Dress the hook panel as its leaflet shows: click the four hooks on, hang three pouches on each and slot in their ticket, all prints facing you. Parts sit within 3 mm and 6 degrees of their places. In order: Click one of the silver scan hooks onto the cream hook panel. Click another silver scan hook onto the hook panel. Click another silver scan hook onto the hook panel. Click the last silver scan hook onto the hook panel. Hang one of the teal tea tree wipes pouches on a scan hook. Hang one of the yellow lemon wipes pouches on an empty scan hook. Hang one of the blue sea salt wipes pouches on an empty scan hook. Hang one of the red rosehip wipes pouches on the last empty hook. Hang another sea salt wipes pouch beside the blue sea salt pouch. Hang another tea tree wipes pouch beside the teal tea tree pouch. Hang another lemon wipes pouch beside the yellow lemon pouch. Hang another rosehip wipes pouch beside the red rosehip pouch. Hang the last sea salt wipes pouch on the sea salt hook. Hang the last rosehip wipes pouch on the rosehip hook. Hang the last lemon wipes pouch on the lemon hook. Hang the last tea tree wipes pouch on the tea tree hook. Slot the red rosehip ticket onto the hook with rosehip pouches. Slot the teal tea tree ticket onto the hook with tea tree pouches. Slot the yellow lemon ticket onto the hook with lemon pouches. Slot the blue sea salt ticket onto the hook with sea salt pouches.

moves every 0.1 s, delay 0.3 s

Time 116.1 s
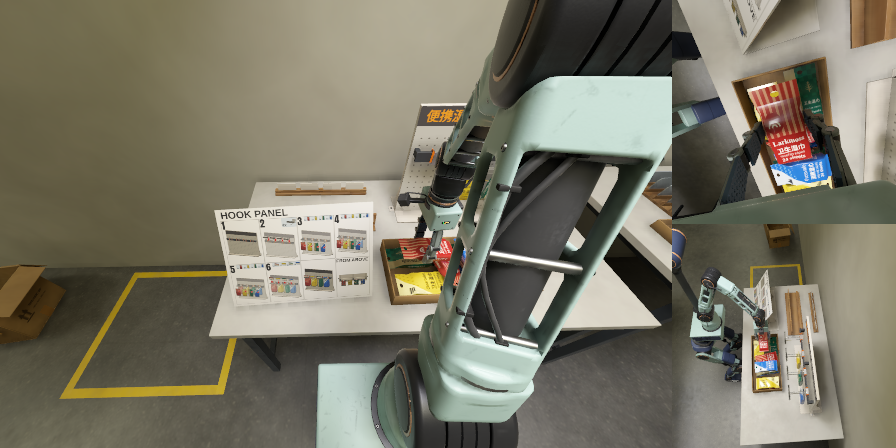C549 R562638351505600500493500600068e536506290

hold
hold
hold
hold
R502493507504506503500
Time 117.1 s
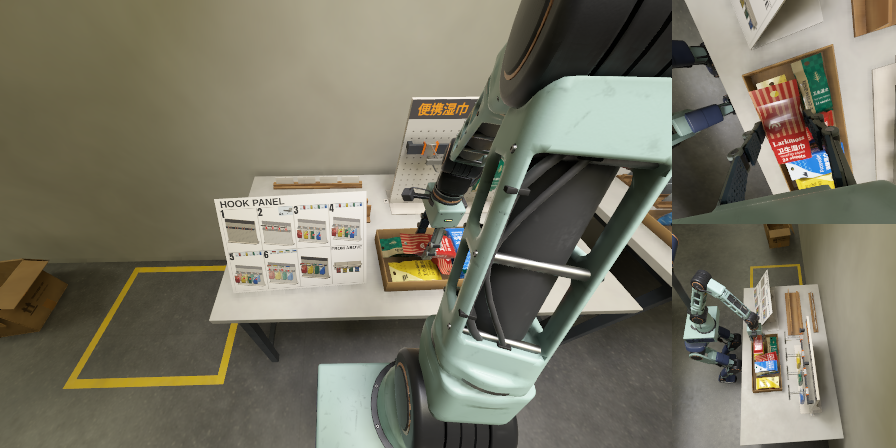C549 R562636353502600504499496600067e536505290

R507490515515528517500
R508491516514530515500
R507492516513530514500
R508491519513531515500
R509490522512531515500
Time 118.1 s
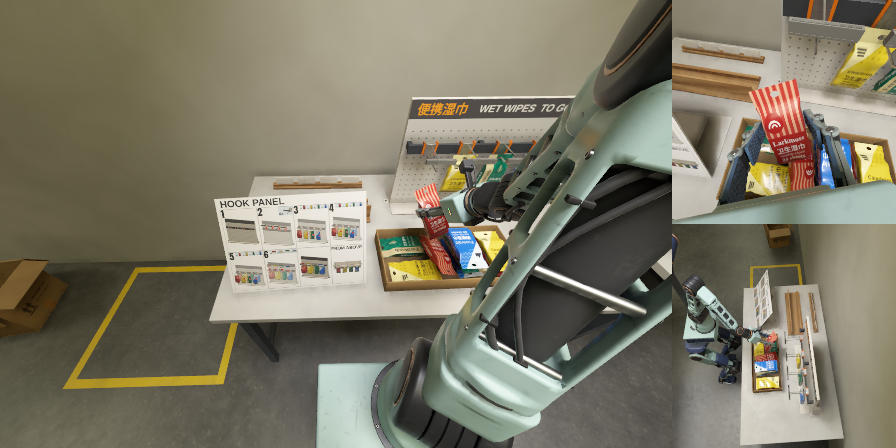C549 R571623376490572568593482532068e545504283

R503497509504506505500
hold
hold
hold
hold
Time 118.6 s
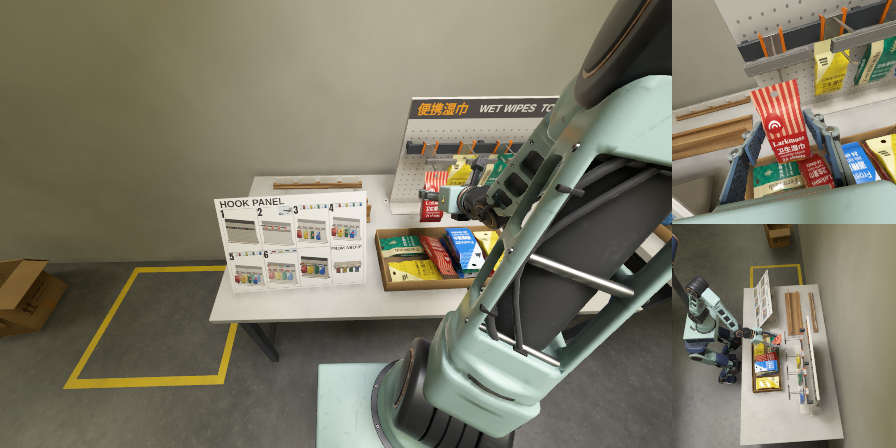C549 R574619386499560580600499502068e547505288

R498503507
R496506514501500500500
R497507516
R498505515
R499503514
R499502512
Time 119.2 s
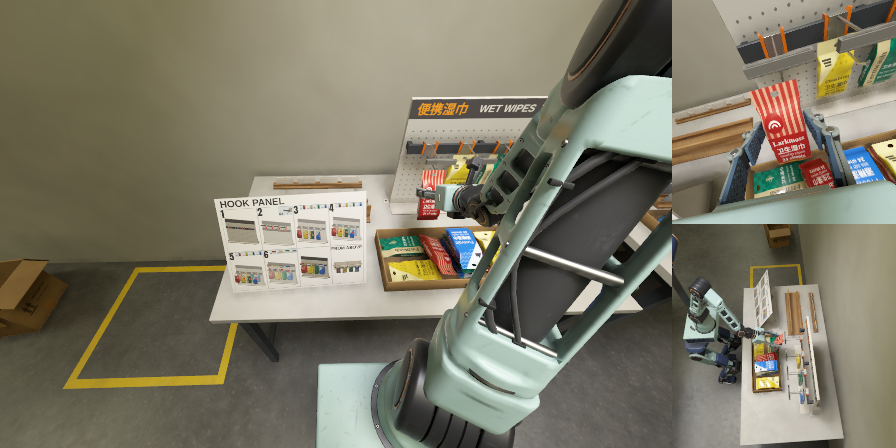C549 R573621389499559581600499502068e547506291

R501501500
R504502488
R510503488
R513505493
R510504498
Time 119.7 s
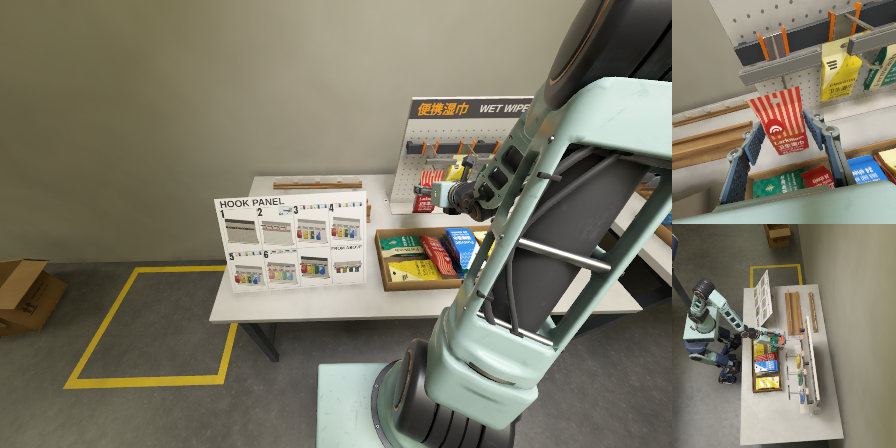C549 R573623393499559581600499502068e548508295

hold
hold
hold
hold
R499495506503500500500
R499491513505500500500
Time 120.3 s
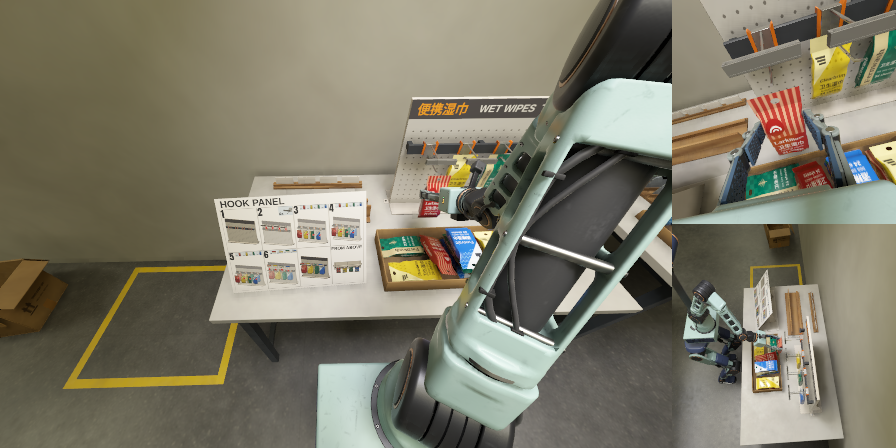C549 R577624391499559581600499502068e550509295

R500494514
R500500511
R499504509
R499505510
R500503514
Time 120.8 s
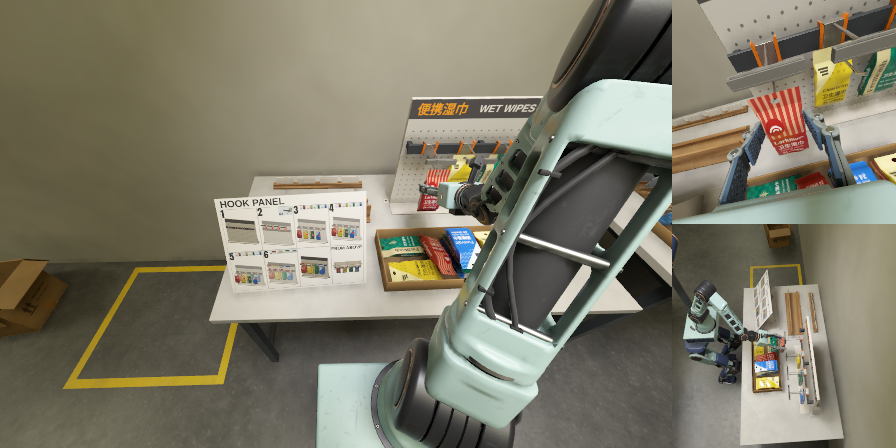C549 R577622395499555583600499502068e550510297

R500502519501500500500
R499501525502500500500
R499500528504500500500
R499499528505500500500
R499500527506500500500
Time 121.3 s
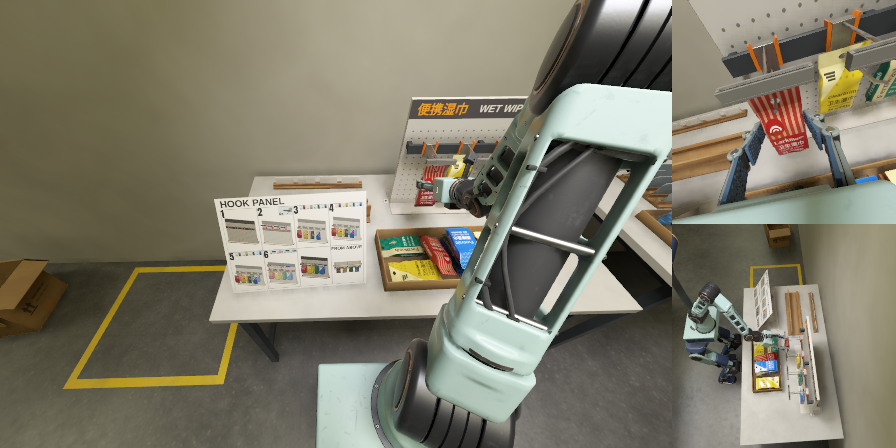C549 R577624404499555584600499502068e551513302

R499501522505500500500
R500502516504500500500
R500500509
hold
hold
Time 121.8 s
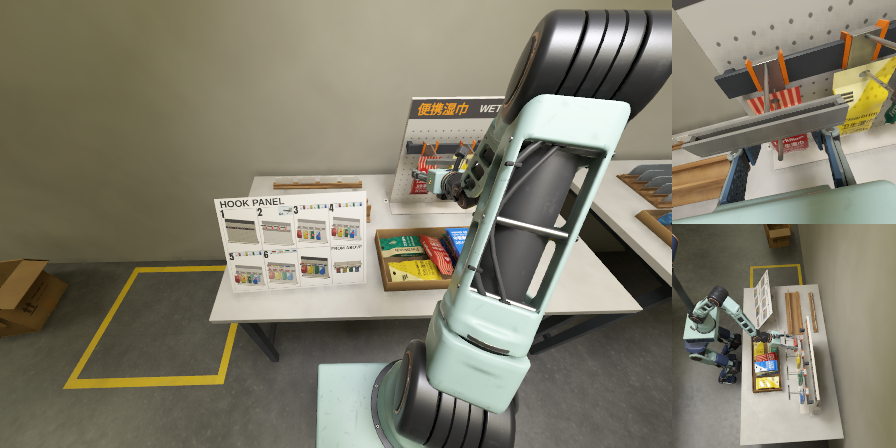C549 R576625418498547588600499502068e552519311

hold
hold
R500500500500500500519
hold
hold
hold
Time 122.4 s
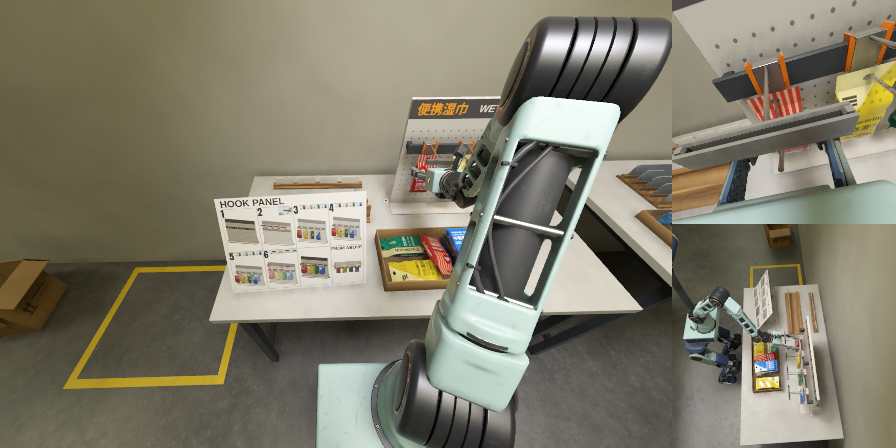C549 R576625419499546589600499502067e553520313

hold
hold
R500497494
R500492484
R501486472
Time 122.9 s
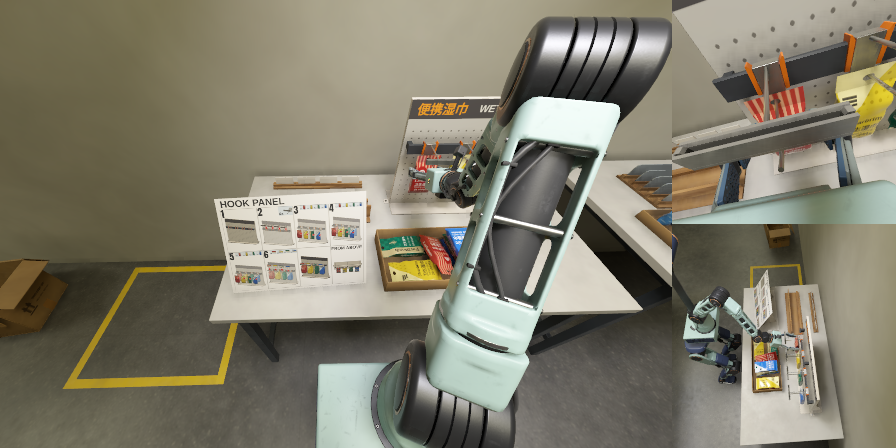C549 R576625419499546589600499502087e553520313

R501481463
R503482460500499499500
R507488460500496496500
R511498462499490489500
R517508463498483480500
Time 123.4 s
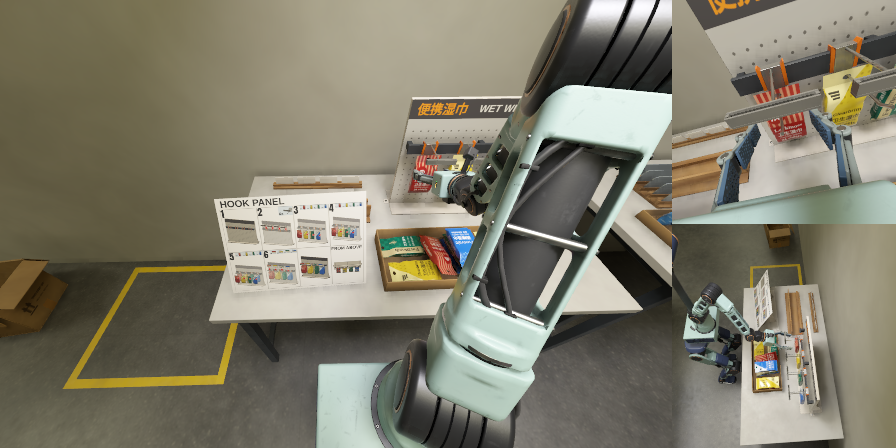C549 R576619408499546589600499502087e551514304

R518513469497479474505
R515512477496477472500
R510508484496476472500
R506505489497477472500
R504504493497478473500
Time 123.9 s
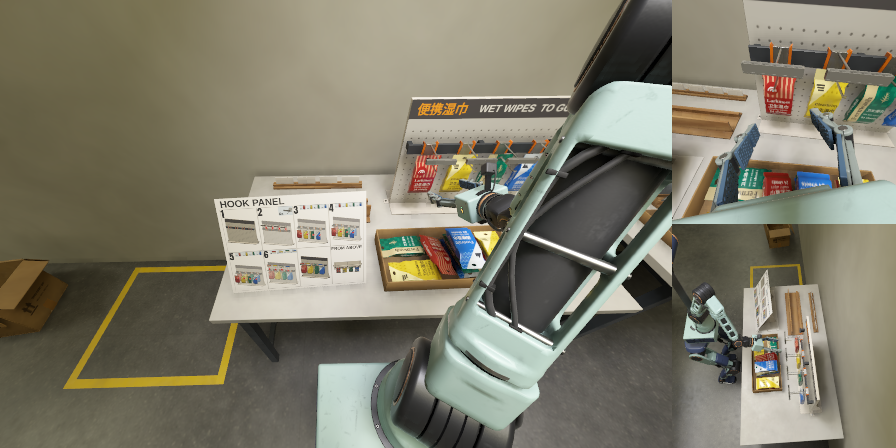C549 R584619386491551586590467529092e553510295

R502503496496477473500
R503504495496477473500
R503503495497477474500
R504503494497476474500
R505504492497476473500
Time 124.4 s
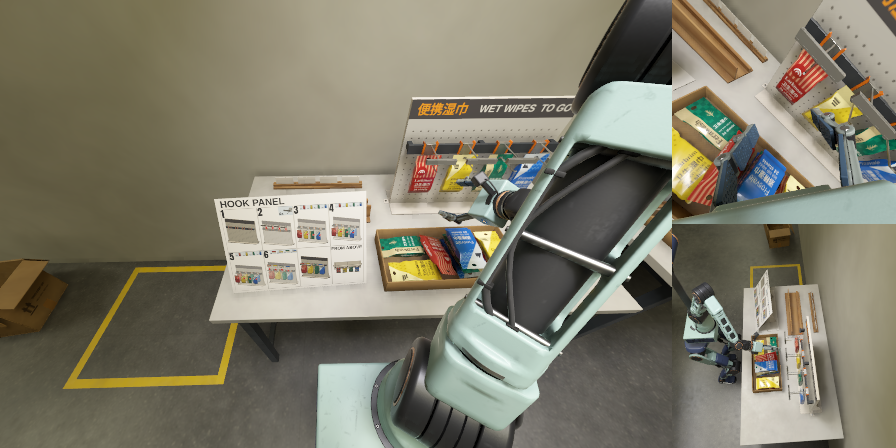C549 R587622382485562577547436561092e554509295

R506505490497476474500
R507506488497475476500
R509508485497474476500
R511509483496474476500
R513510481496473476500
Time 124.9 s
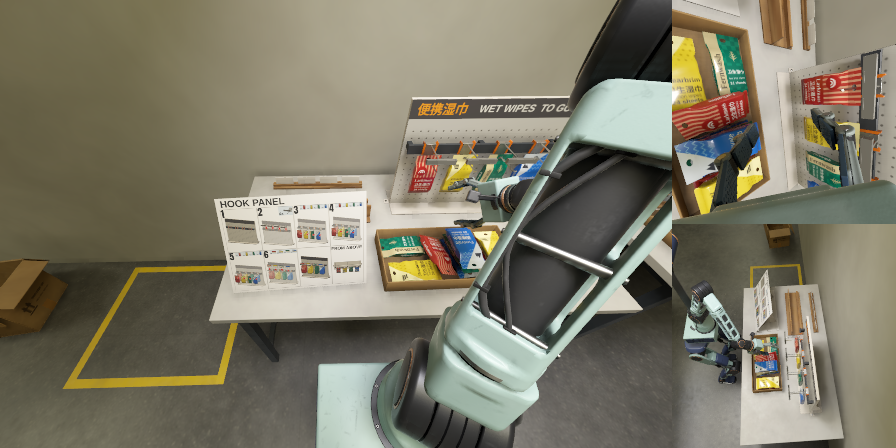C549 R590624377486575565474434571092e551508293

R514511480496472477500
R515512477496472478500
R516513475496472479500
R517514474495472480500
R518515474495473482500
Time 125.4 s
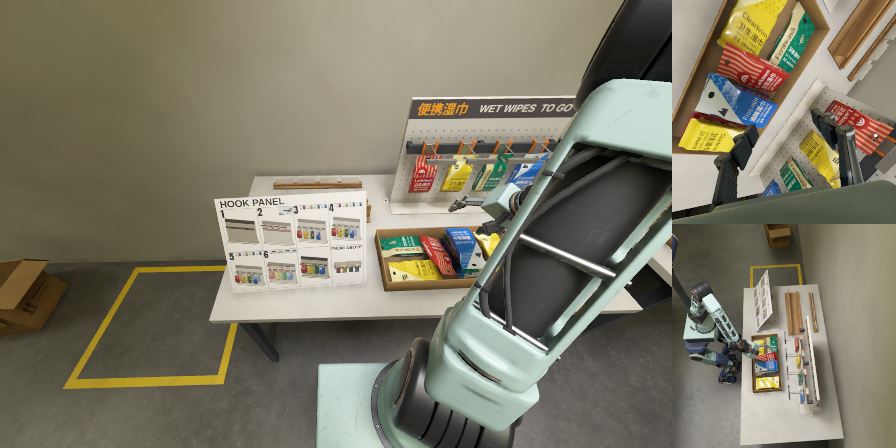C549 R596629368491584554423460549092e552508293

R515514477496477485500
R512512483497483489500
R507507491498491494500
R503503496499497497500
R500501499
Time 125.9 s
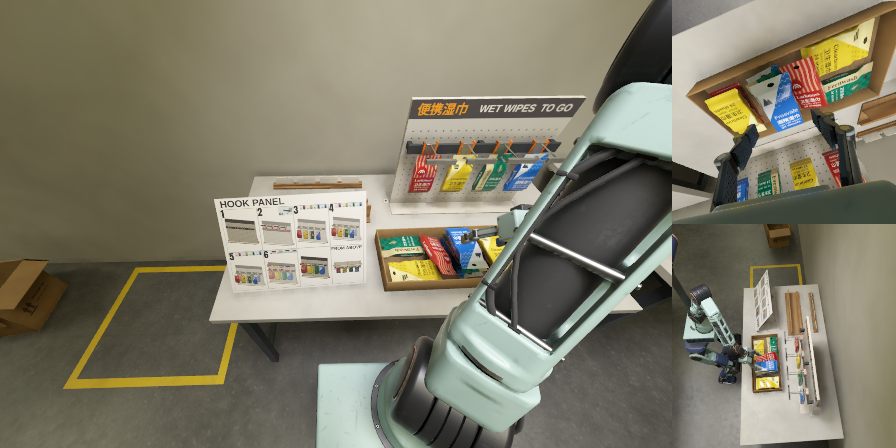C549 R605637353497590543400496501092e556509292

R499500500500500500500
hold
hold
R499508504500500500503
R497517508
R497524511
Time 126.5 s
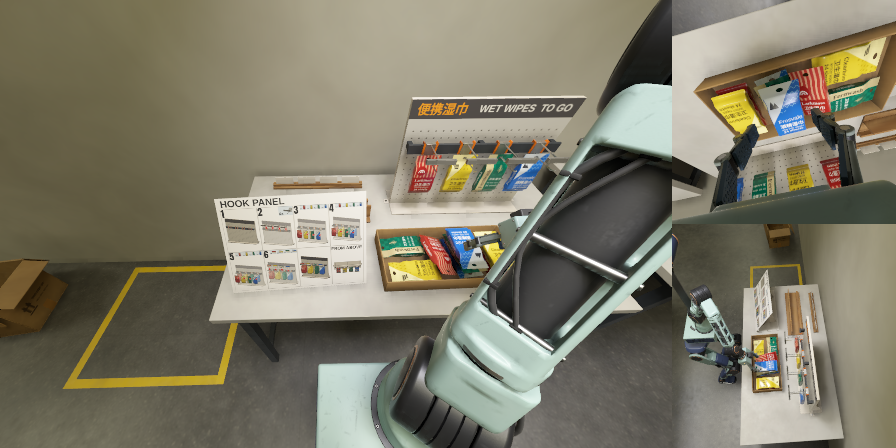C549 R606638351498591542400500495092e557509292

R497525512
R498525512
R499523511500500499500
R499518509
R500513506
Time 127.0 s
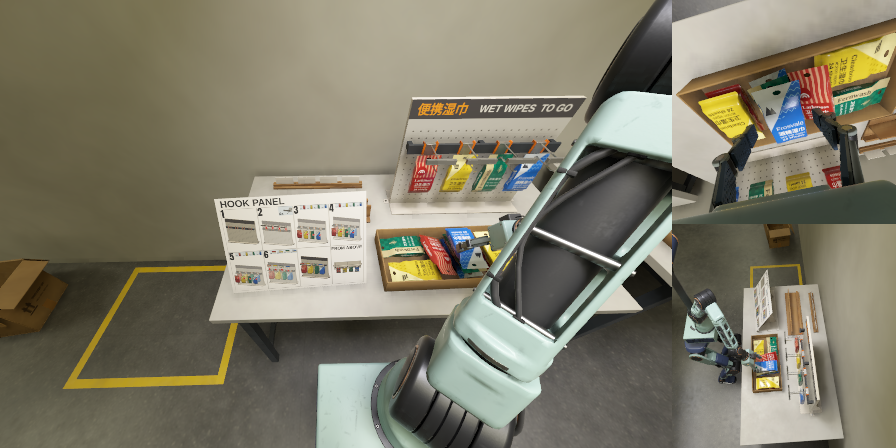C549 R605646355498591542400500495095e562514298

R500507503
hold
hold
R500500500500500500473
hold
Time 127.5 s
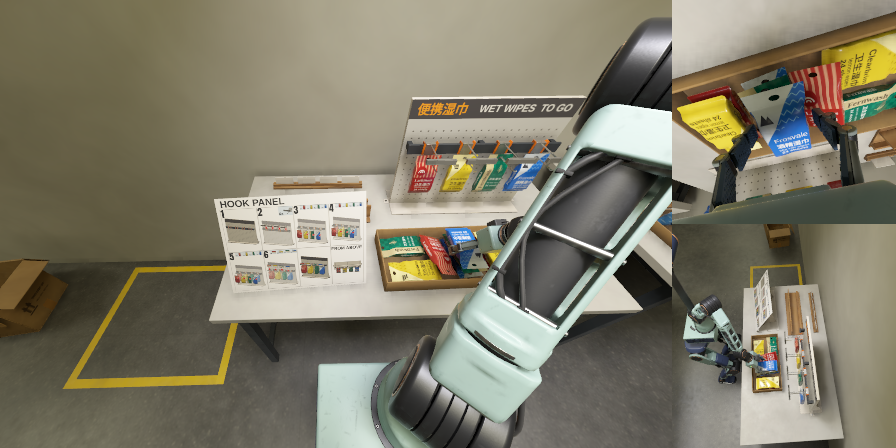C549 R605656360498591542400501495095e567519303

hold
hold
hold
hold
hold
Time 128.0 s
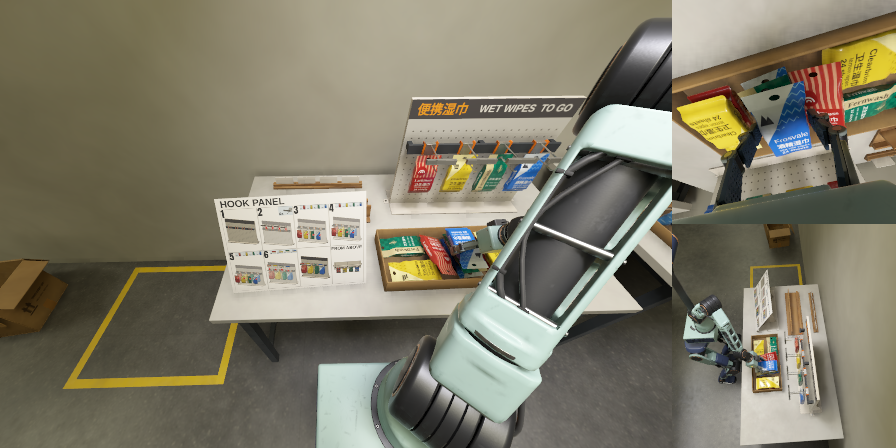C549 R605656360499591542400501495080e567519303

hold
hold
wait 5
R500489501
R501478501500501501500
R511474505502508505500
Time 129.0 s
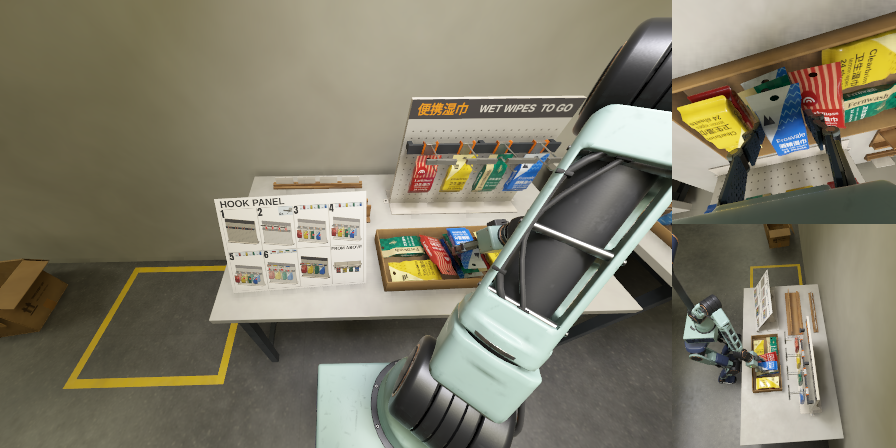C549 R605656360499591542400501495069e567519303

R521477510504516511500
R529481513505523516500
R531483513505527519500
R529487513505528520500
R527488512506528520500
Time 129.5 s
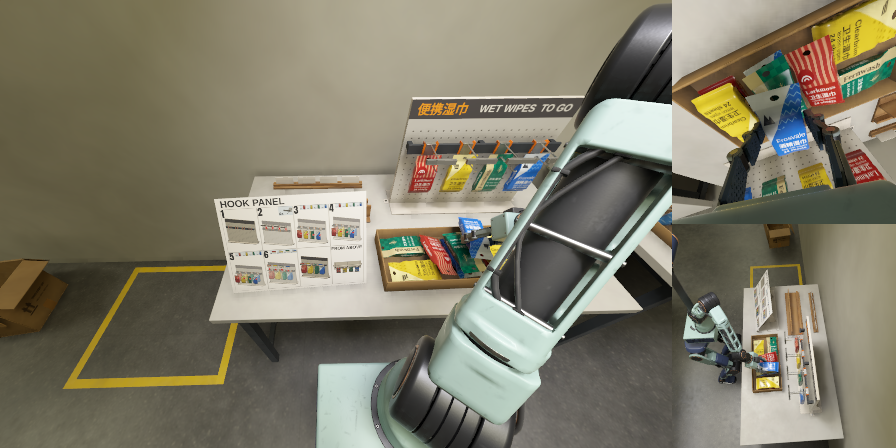C549 R611646363496589546401489512069e564516301

R524490509505527521500
R522491508505527522500
R518492508505526522500
R515493506504525522500
R514494505504525524500
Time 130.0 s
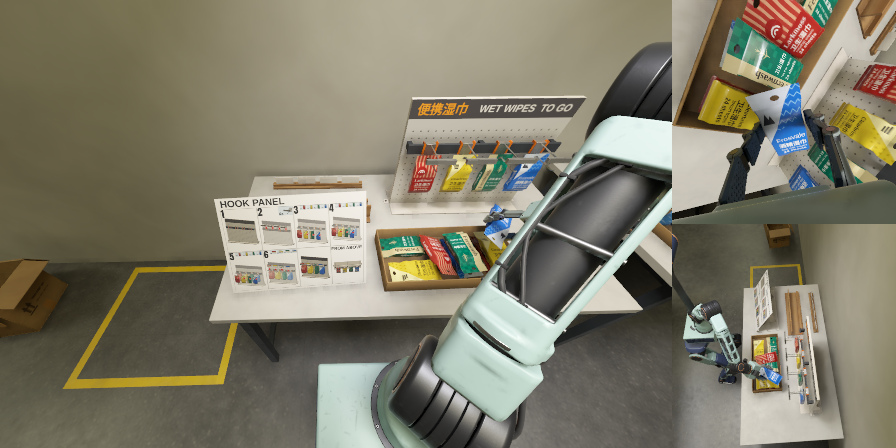C549 R625640368490582556427456552069e572522303

R512495504503525524500
R512495504503525524500
R511495505503524525500
R513496506503524525500
R513496507502524525500
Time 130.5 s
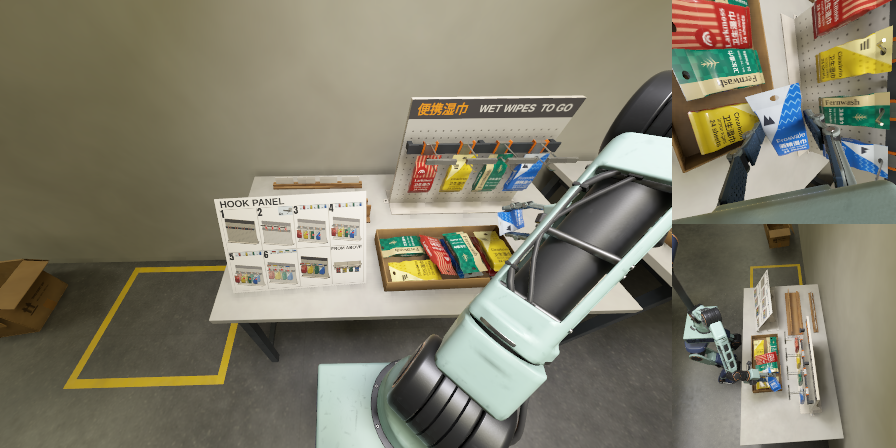C549 R633636372486572568485431571069e580527303

R516494508502524525500
R518493509502523525500e507509503
R521493511502523526500
R524492514502523526500
R528490517502523526500
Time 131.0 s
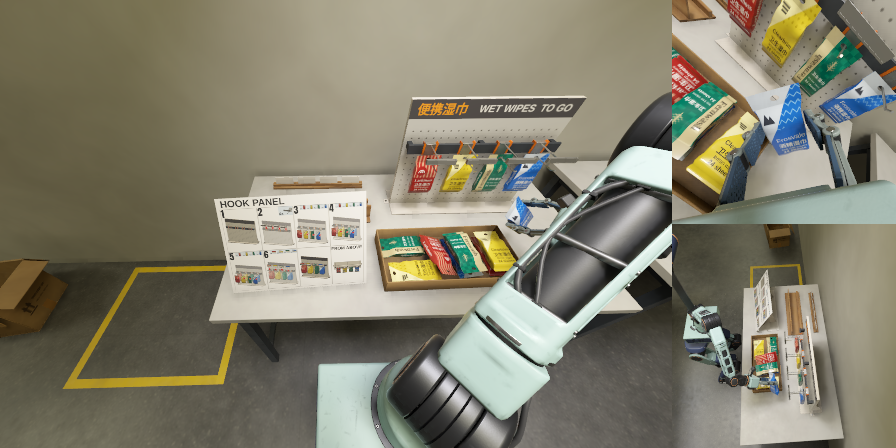C549 R641633376488561578555439557069e586531303

R531489518502522526500
R533489520502520525500
R533489520502519524500
R526492517502515518500
R518495512501510511500
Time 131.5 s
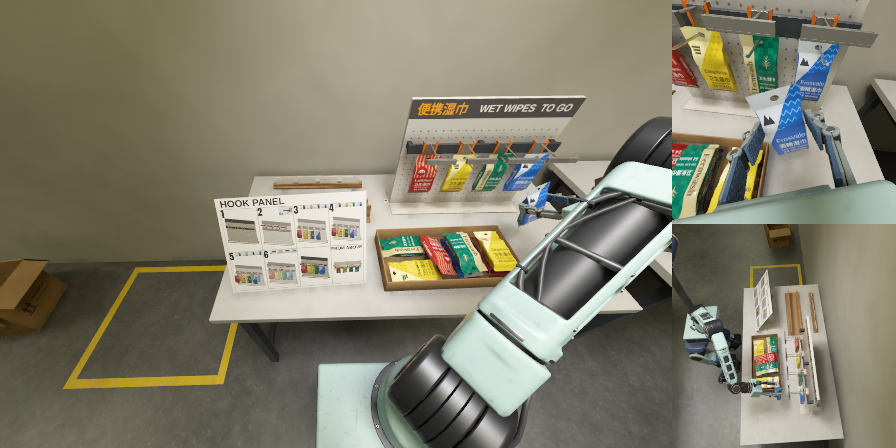C549 R656628384494554584594476522069e591538304

R509497507501505505500
hold
hold
hold
hold
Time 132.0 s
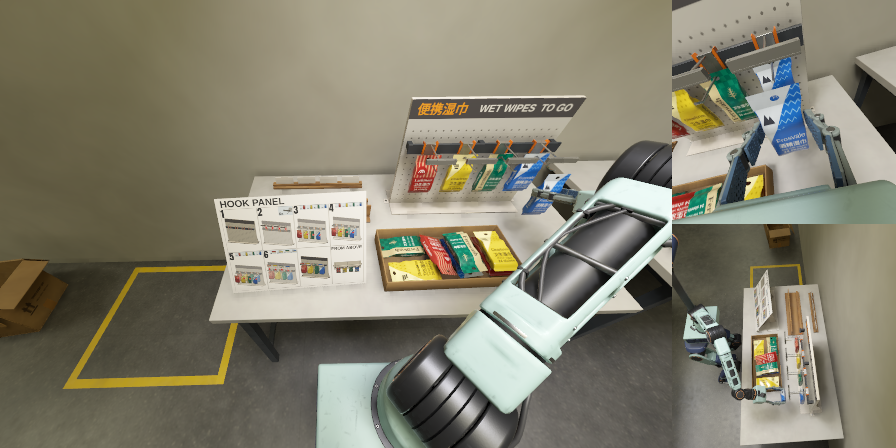C549 R667625391497552586600500503069e596546306

R500495507500501499500
R501492514
R500494515
R500501511499501500500
R500503509
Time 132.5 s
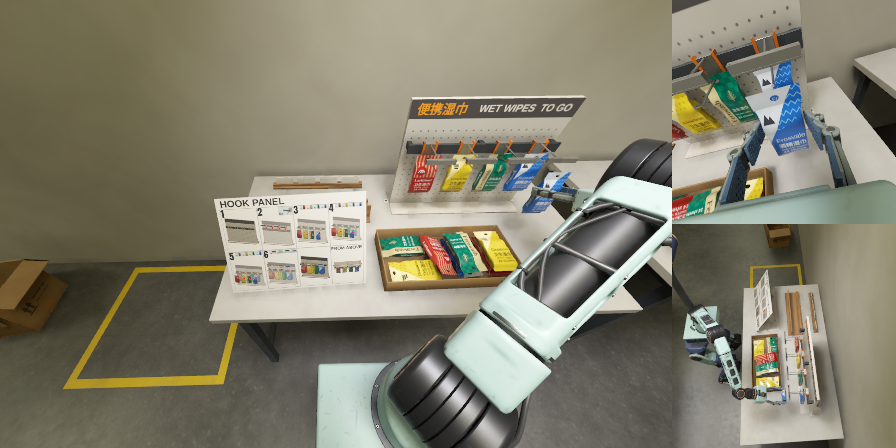C549 R667625392499551586600499502069e595546306

R499505509
R500504513
R500502518501500500500
R499501522504500500500
R499502524507500500500
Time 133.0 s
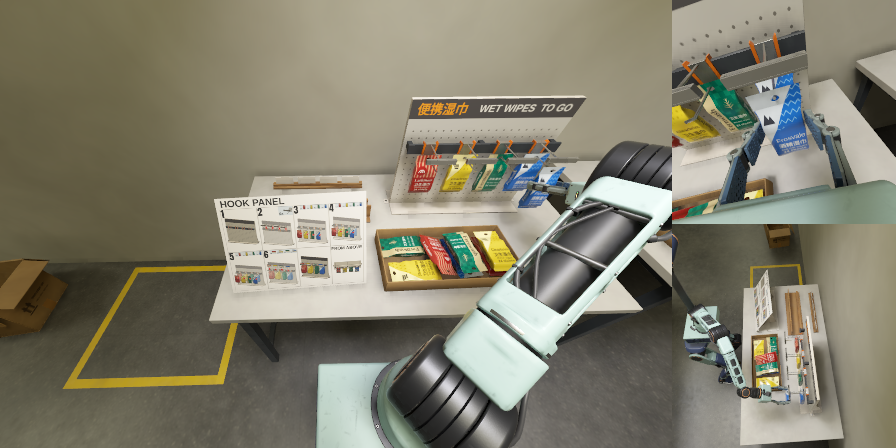C549 R667625399499552585600499501069e595548309

R500501521507500500500
R500501515506500500500
R500501508
hold
R500499500
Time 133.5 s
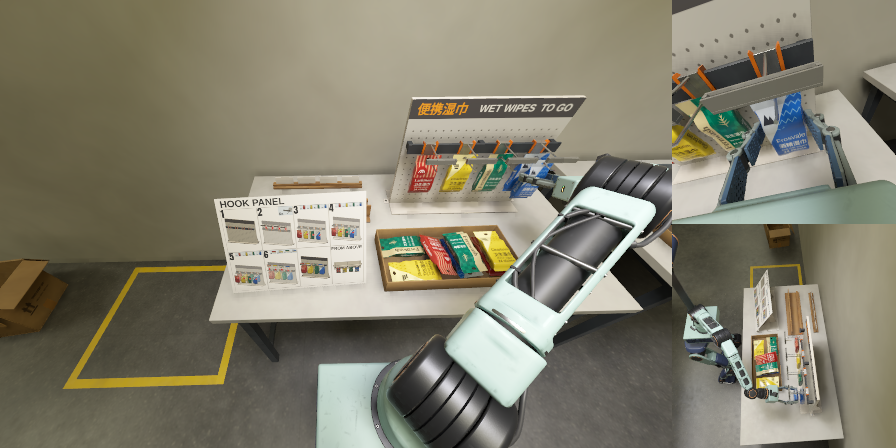C549 R666626411499545589600499502069e597555312

hold
hold
R500500500500500500518
hold
hold
hold
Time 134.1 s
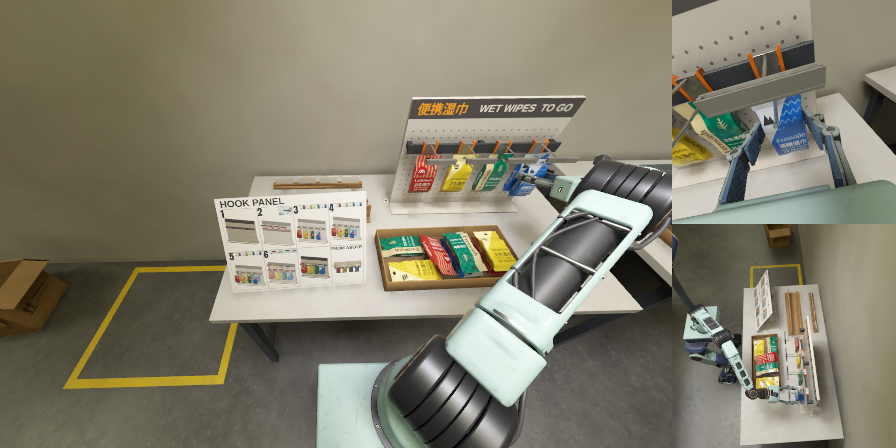C549 R667626413499543590600499502069e597557312

hold
hold
R500499498
R500495489e497491498
R500490479
R500484469
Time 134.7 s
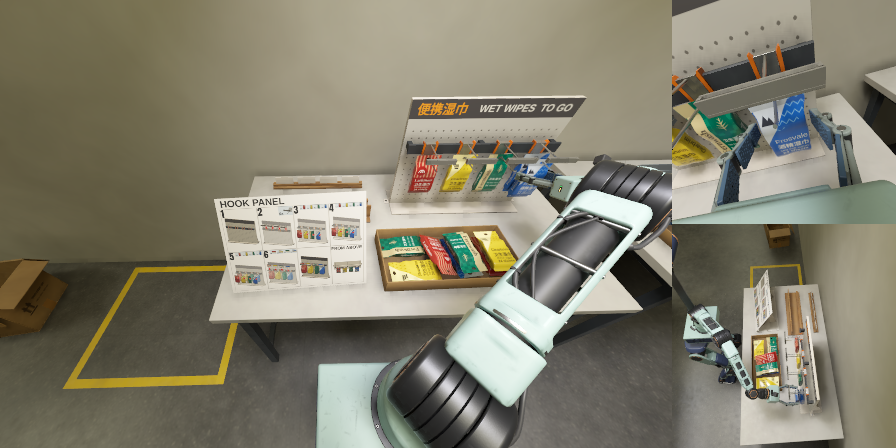C549 R667626413499543590600499502087e597557312

R499484461500499499500
R492493460498493491500
R482504462496485483505
R478510467495480478500
R478511469495477474500
